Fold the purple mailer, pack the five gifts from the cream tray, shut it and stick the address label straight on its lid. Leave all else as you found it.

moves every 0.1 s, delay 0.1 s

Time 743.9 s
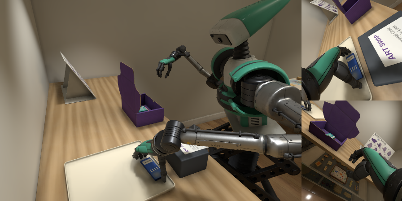C523 R521583547477596483418471450033t515523624i524571626m506571625r491540566l478539560e615597564 L504615372498600502554503416096t515517621i521389621m504389623r487388619l473395602e593553322

L500500500499500499500t500492504i500509504m500508503r500508503l499505503
Lt500487504i500514504m500512503r500512503
Lt500491502i500509502m500506501r500508501l500501500
Lt500495501i500501500m500500501r500504500l500501500
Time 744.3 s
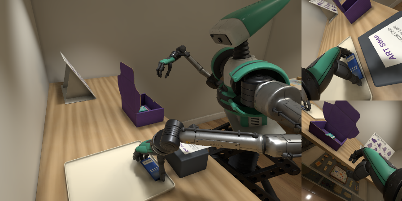C523 R521583547477596483418471450033t515523624i524571626m506571625r491540566l478539560e615597564 L504614372499600501554502416096t515511623i521398625m504397625r488399622l472400605e592553322

Lt500490503i500502501m500499500r500501500
Lt501486504i500505502m500501500
Lt500488503i499507502
Lt500488502i499511503m500506500r500503500l500502501
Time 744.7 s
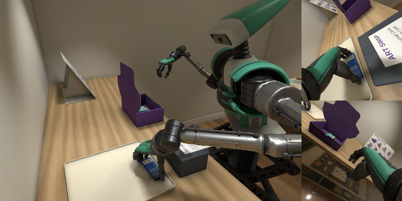C523 R521583547477596483418471450033t515523624i524571626m506571625r491540566l478539560e615597564 L504614372499600501554501416096t515507625i521396625m504395625r488400622l472400604e592553322

hold
hold
Lm500505501
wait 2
L500496500
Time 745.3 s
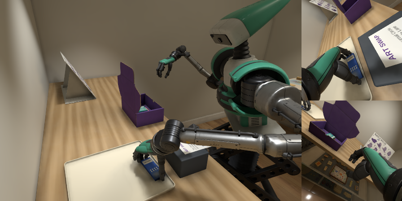C523 R521583547477596483418471450033t515523624i524571626m506571625r491540566l478539560e615597564 L504614372499600501554502416096t515508624i521397625m504397625r487402622l472402605e592553322

L500491500
L499485502e500503500
L499480504e500504500
L498472507
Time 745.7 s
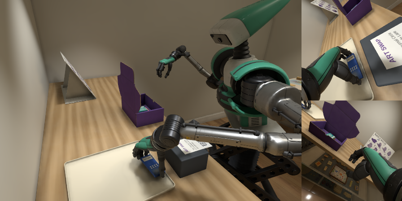C523 R521583547477596483418471450033t515523624i524571626m506571625r491540566l478539560e615596564 L504609373499600501554501416096t515508624i521397625m504397625r487402622l472402605e593553322

L497467511
L499466517500501500500
L502468522500502500500
L508473529500502500500
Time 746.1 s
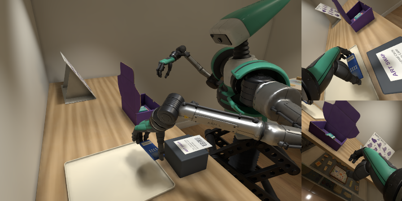C523 R521583547477596483418471450033t515523624i524571626m506571625r491540566l478539560e615597564 L504595379499600501553501415096t515508624i521397625m504397625r487402622l472402605e590553322

L513480536501502499500
L517486543501503499500
L518491547500503500500
L516494549500502500500
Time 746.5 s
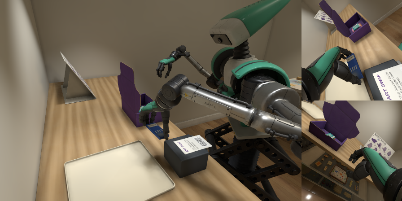C523 R521583547477596483418471450033t515523624i524571626m506571625r491540566l478539560e615596564 L512588399499600500549500413096t515508624i521397625m504397625r487402622l472402605e584553322

L513495550501502500500
L506497551501502500500
L501499551501502500500
L501500552501502500500e450498519
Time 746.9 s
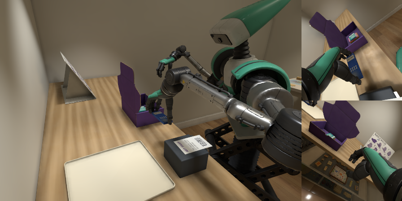C523 R521583547477596483418471450033t515523624i524571626m506571625r491540566l478539560e615596564 L514587418500600500547500412096t515508624i521397625m504397625r487402622l472402605e567553326

L502500551501502500500e453496521
L497500549
L489502547
L481502546
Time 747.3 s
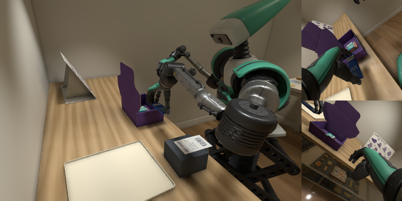C523 R521583547477596483418471450033t515523624i524571626m506571625r491540566l478539560e615596564 L512588440500600501546501411096t515508624i521397625m504397625r487402622l472402605e546552337

L476503545500501501500
L473503544
L472503544e469498542
L472503544e474497541
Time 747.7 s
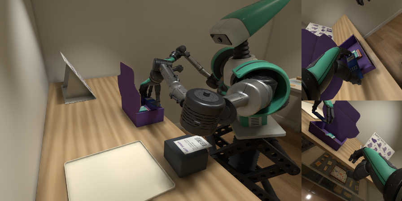C523 R521583547477596483418471450033t515523624i524571626m506571625r491540566l478539560e615596564 L500589462500600500545500411096t515508624i521397625m504397625r487402622l472402605e530551355

L473504542e478499541
L476509534e484503535
L480516524e490507525
L486524511e496510512
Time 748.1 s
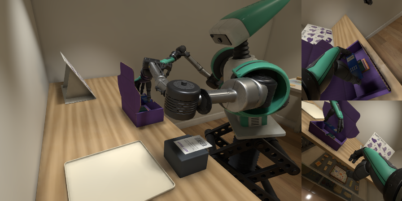C523 R521583547477596483418471450033t515523624i524571626m506571625r491540566l478539560e615596564 L491593475500600500545500411096t515508624i521397625m504397625r487402622l472402605e522552371

L491528501e499512502
L494526497
L496521497
L498516498
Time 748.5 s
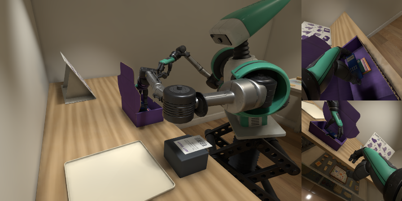C523 R521583547477596483418471450033t515523624i524571626m506571625r491540566l478539560e615597564 L488604475500600501545501411096t515508624i521397625m504397625r487402622l472402605e522557372

L500513499
L501507499
L501502499500501500500
L500501500
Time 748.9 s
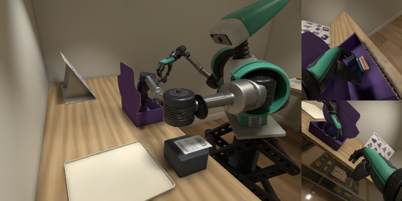C523 R521583547477596483418471450033t515523624i524571626m506571625r491540566l478539560e615597564 L489607475499600501545501411096t515508624i521397625m504397625r487402622l472402605e522559371

L500501500500500500500
hold
hold
Lt501490502i500507502m500503500l500501501
Lt500497501i500502501m500501500l500500501
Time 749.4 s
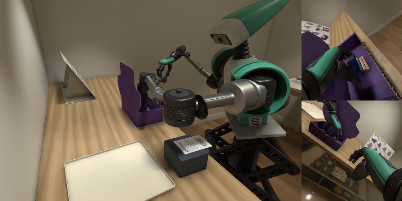C523 R521583547477596483418471450033t515523624i524571626m506571625r491540566l478539560e615597564 L488607475499600501545502411096t515508624i521397625m504397625r487402622l472402606e522559371

Lt500501500i500499500m500499500r500499500l500500499
L500500500t500501500m500499500r500498500l500496498
Lt500501500i500498500m500498500r500497500
Lt500501499i500498499m500497499r500497500l500495498
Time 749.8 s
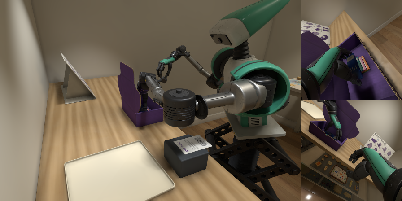C523 R521583547477596483418471450033t515523624i524571626m506571625r491540566l478539560e615597564 L488607475499600501545501411096t515511624i521395624m504395625r487400622l472400605e522559371

Lt500505498i500495498m500494498r500493500l499492495
Lt500507496i500493496m500494497r500489498l501494496
Lt500506498i500492496m500497499l500493495
Lt500502499i500496498r500495498l500495496
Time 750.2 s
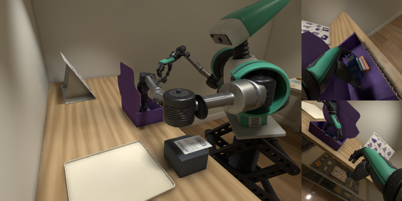C523 R521583547477596483418471450033t515523624i524571626m506571625r491540566l478539560e615597564 L488607475499600501545501411096t515517621i521392623m504389623r487390620l472393600e522559371

Ll499497498
Ll500499500
L500498500l500502502
L500492500
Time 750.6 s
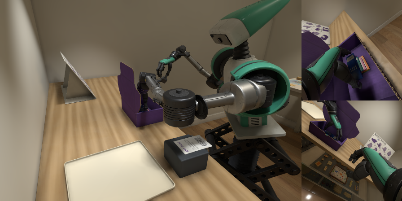C523 R521583547477596483418471450033t515523624i524571626m506571625r491540566l478539560e615597564 L488607475499600501545501411096t515516621i521393624m504389623r487389619l472390598e522559371

L500484500l500501501
L503473501
L506465501e500483500
L512465495e502481495
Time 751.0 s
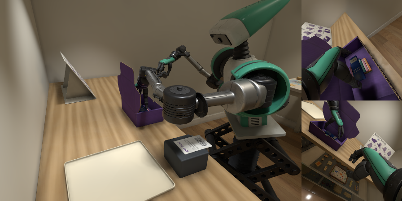C523 R521583547477596483418471450033t515523624i524571626m506571625r491540566l478539560e615597564 L490594475499600501545501411096t515516621i521393624m504389623r487389619l472391599e522554371

L518470486499500501500
L524477475498500502500
L527483467498500502500
L529486464498500502500
